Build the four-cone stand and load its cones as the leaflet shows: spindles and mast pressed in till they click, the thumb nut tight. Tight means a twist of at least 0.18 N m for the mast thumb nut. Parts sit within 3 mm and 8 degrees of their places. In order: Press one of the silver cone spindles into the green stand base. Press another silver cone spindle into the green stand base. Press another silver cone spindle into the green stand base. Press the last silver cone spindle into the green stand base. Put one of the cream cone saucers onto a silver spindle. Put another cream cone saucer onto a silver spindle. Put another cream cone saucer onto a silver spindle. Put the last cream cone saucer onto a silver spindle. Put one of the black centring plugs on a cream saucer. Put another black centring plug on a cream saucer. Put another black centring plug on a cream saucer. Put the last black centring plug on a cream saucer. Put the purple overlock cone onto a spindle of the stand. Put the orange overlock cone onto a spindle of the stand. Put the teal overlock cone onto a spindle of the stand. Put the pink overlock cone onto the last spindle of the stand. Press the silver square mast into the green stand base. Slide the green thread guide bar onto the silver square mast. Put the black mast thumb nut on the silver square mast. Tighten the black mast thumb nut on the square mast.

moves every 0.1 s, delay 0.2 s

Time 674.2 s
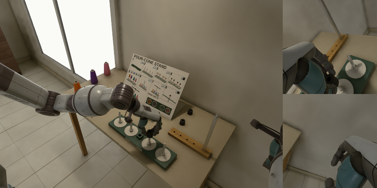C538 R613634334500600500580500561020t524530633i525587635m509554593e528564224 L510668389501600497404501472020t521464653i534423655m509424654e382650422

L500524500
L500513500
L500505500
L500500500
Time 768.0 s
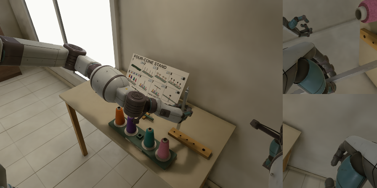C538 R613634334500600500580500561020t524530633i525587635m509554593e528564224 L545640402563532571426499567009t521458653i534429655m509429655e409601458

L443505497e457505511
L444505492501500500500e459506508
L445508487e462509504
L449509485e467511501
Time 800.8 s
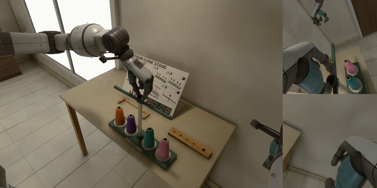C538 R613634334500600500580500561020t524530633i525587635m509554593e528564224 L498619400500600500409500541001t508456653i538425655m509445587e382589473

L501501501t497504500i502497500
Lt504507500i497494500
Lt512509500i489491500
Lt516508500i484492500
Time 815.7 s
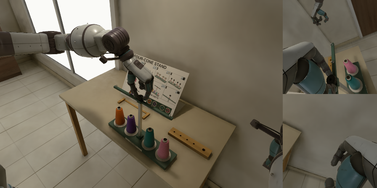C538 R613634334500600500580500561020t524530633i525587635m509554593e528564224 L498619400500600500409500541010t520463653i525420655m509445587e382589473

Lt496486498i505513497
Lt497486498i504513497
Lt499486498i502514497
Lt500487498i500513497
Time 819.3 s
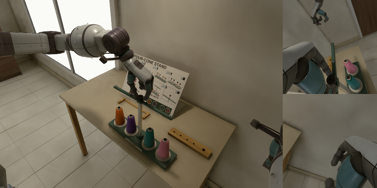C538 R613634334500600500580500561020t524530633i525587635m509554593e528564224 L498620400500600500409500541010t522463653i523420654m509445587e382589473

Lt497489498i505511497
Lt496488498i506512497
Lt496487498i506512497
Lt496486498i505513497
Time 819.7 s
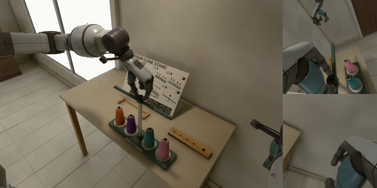C538 R613634334500600500580500561020t524530633i525587635m509554593e528564224 L498619400500600500409500541009t518462653i527420655m509445587e382589473

Lt497486498i503514497
Lt499486498i501514497
Lt501487498i499513497
Lt496499500i503501500
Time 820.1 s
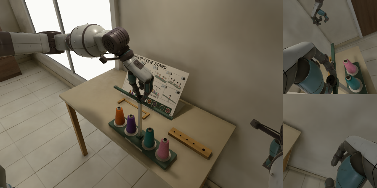C538 R613634334500600500580500561020t524530633i525587635m509554593e528564224 L498619400500600500409500541002t509457653i536425655m509445587e382589473

Lt495502500i505499499
Lt498503500i503497499
Lt504507500i497494500
Lt512509500i489491500
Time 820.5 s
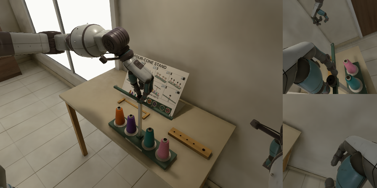C538 R613634334500600500580500561020t524530633i525587635m509554593e528564224 L498619400500600500409500541001t503456653i541426654m509445587e382589473

Lt516509500i484492500
Lt513504499i487497499
Lt508498499i493503499
Lt503491499i498509499
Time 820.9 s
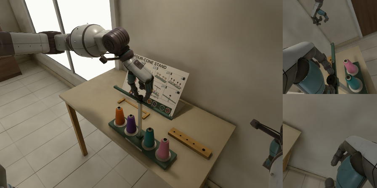C538 R613634334500600500580500561020t524530633i525587635m509554593e528564224 L498619400500600500409500541015t517466653i528416654m509445587e382589473

Lt502488498i501512498
Lt499489498i502511498
Lt498489498
Lt497489498i504511498
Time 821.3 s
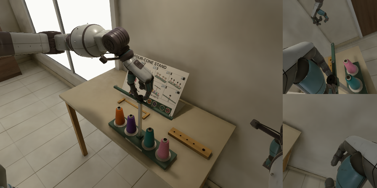C538 R613634334500600500580500561020t524530633i525587635m509554593e528564224 L498619400500600500409500541010t522463653i524420654m509445587e382589473

Lt496488497i505511497
L500501500t496487497i506512497
Lt496486498i505513497
Lt497486498i504513497
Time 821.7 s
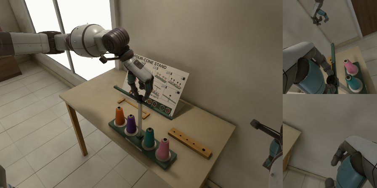C538 R613634334500600500580500561020t524530633i525587635m509554593e528564224 L498619400500600500409500541008t516462653i529421655m509445587e382589473

Lt499486498i503513497
Lt501487498i501513497
Lt497498500i503503500
Lt495501500i503499500
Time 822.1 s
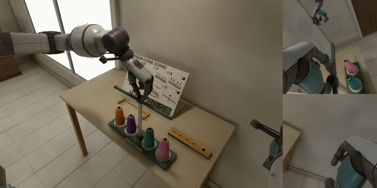C538 R613634334500600500580500561020t524530633i525587635m509554593e528564224 L498619400500600500409500541000t508456652i538426654m509445587e382589473

Lt496502500i503498500
Lt501505500i499495500
Lt509509500i492492500
Lt515509500i485491500
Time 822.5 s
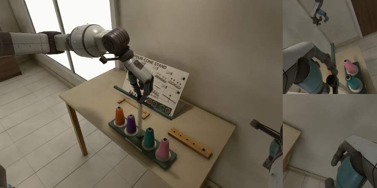C538 R613634334500600500580500561020t524530633i525587635m509554593e528564224 L498620400500600500409500541001t503457653i542425655m509445587e382589473

Lt515507500i485494500
Lt510501499i491500499
Lt505493499i497507499
Lt502488498i500512498
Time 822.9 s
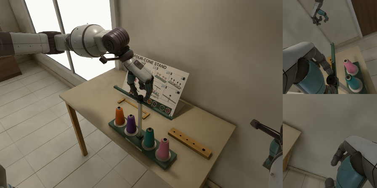C538 R613634334500600500580500561020t524530633i525587635m509554593e528564224 L498620400500600500409500541016t520466653i525416655m509445587e382589473

Lt499489498i501512498
Lt498490498i502511498
Lt497489498i503511498
Lt497489498i505511497
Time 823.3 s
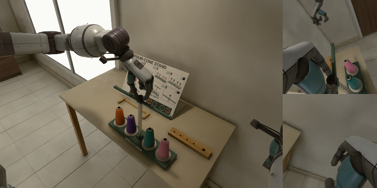C538 R613634334500600500580500561020t524530633i525587635m509554593e528564224 L498620400500600500409500541010t521463652i524420654m509445587e382589473

Lt496488498i505512497
Lt496487498i505512497
Lt497486498i505513497
Lt498485498i504514497
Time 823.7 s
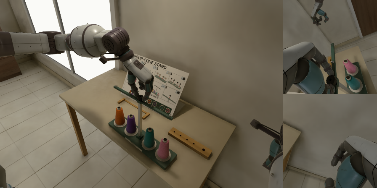C538 R613634334500600500580500561020t524530633i525587635m509554593e528564224 L498620400500600500409500541008t515461653i530421655m509445587e382589473

Lt499486498
Lt496497500i502504500
Lt496500500i503501500
Lt495501500i504499500
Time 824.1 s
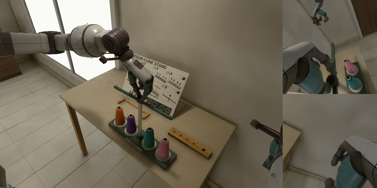C538 R613634334500600500580500561020t524530633i525587635m509554593e528564224 L498619400500600500409500541000t507456653i538426655m509445587e382589473

Lt498503500i501497499
Lt506507500i495493499
L500500500t514509500i488491500
Lt517508500i485493500
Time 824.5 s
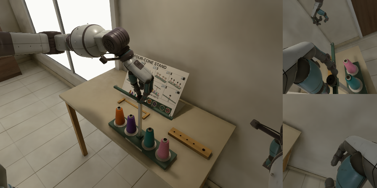C538 R613634334500600500580500561020t524530633i525587635m509554593e528564224 L498620400500600500409500541003t503458653i541424654m509445587e382589473

Lt512504499i488498500
Lt506497499i494505499
Lt503490498i499510498
Lt502488498i501512498
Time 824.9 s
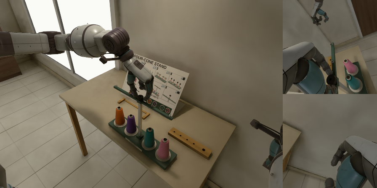C538 R613634334500600500580500561020t524530633i525587635m509554593e528564224 L498620400500600500409500541015t521466653i524417654m509445587e382589473

Lt499489498
Lt498489498i503510498
Lt496489498i504511498
Lt496488497i506511497
Lt496487498i506512497
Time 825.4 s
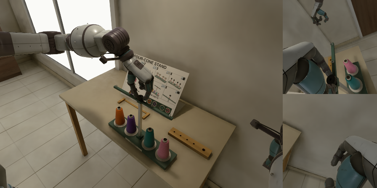C538 R613634334500600500580500561020t524530633i525587635m509554593e528564224 L498620400500600500409500541010t521463653i524420654m509445587e382589473

Lt496486498i505513497
Lt497486498i503513497
Lt499486498i502513497
Lt501487498i500513497
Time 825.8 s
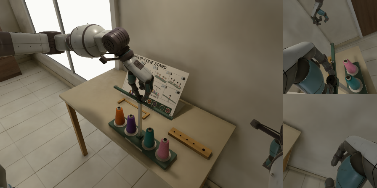C538 R613634334500600500580500561020t524530633i525587635m509554593e528564224 L498620400500600500409500541005t511459653i534423655m509445587e382589473

Lt496498500i503502500
Lt495501500i504499500
Lt496503500i503498499
Lt502506500i498495499
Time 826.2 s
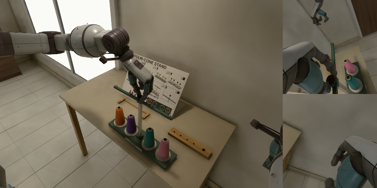C538 R613634334500600500580500561020t524530633i525587635m509554593e528564224 L498620400500600500409500541000t506455653i539426655m509445587e382589473

Lt510509500i490492500
Lt516509500i485492500
Lt515505500i486496500
Lt509499499i492502499
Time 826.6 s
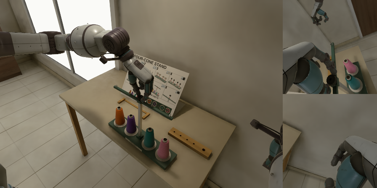C538 R613634334500600500580500561020t524530633i525587635m509554593e528564224 L498620401500600500409500541008t507461653i537421654m509445587e382589473

Lt504492499i498508499
Lt502489498i501511498
Lt499489498i501511498
Li502510498
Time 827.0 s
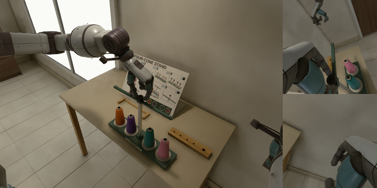C538 R613634334500600500580500561020t524530633i525587635m509554593e528564224 L498620400500600500409500541012t521464652i524419654m509445587e382589473

Lt497489498i503511498
Lt496488498i505511498
Lt496487497i506512497
Lt496486498i506513497
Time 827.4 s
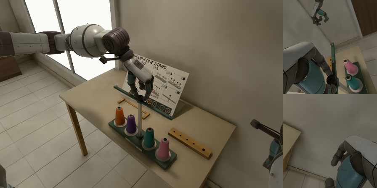C538 R613634334500600500580500561020t524530633i525587635m509554593e528564224 L498620400500600500409500541010t519462653i525420655m509445587e382589473

Lt497486498i505513497
Lt498486498i503514497
Lt500486498i501513497
Lt497497500i503503500
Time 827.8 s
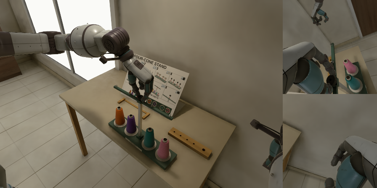C538 R613634334500600500580500561020t524530633i525587635m509554593e528564224 L498620400500600500409500541003t510458653i535424655m509445587e382589473

Lt496501500i504500500
Lt496502500i504498500
Lt500505500i500496500
Lt507508500i493492500
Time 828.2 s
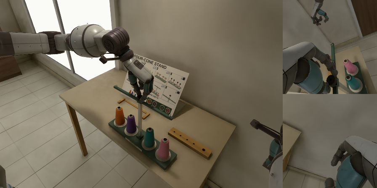C538 R613634334500600500580500561020t524530633i525587635m509554593e528564224 L498620400500600500409500541000t504456653i541426655m509445587e382589473

Lt514509500i486491500
Lt516507500i485494500
Lt511502499i489499499
Lt505495499i495506499
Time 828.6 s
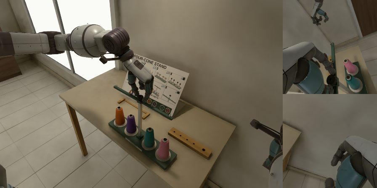C538 R613634334500600500580500561020t524530633i525587635m509554593e528564224 L498620400500600500409500541013t514464653i531417655m509445587e382589473

Lt502489498i499511498
Lt502488498i501512498
Lt499489498i502511498
Lt497490498i503511498
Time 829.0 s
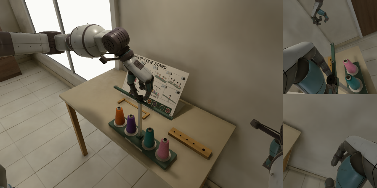C538 R613634334500600500580500561020t524530633i525587635m509554593e528564224 L498620400500600500409500541010t522463652i523420654m509445587e382589473

Lt497489498i505511497
L500501500t496488498i506511497
Lt496487498i506512497
Lt496486498i505513497
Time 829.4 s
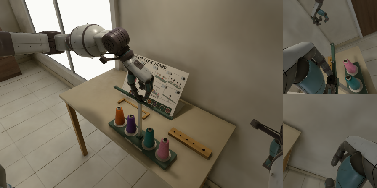C538 R613634334500600500580500561020t524530633i525587635m509554593e528564224 L498620400500600500409500541009t518462653i527421655m509445587e382589473

Lt497486498i503514497
Lt499486498i501513497
Li499513497
Lt496499500i503501500
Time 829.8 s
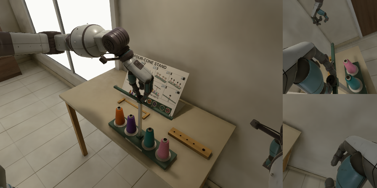C538 R613634333500600500580500561020t524530633i525587635m509554593e528564224 L498620400500600500409500541002t508457653i536425655m509445587e382589473

Lt495502500i505499499
Lt497503500i503497499
Lt504507500i497494500
Lt512509500i489491500
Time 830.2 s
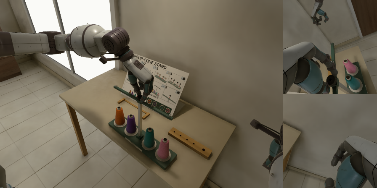C538 R613634334500600500580500561020t524530633i525587635m509554593e528564224 L498620400500600500409500541001t503456653i541426654m509445587e382589473

Lt516509500i484492500
Lt514505500i487497500
Lt508498499i493503499
Lt503491498i498510498
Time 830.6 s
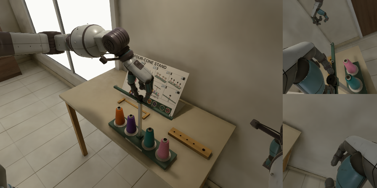C538 R613634334500600500580500561020t524530633i525587635m509554593e528564224 L498620400500600500409500541015t517466653i528416654m509445587e382589473

Lt502488498i501512498
Lt499489498i502511498
Lt498489498
Lt497489498i504511498
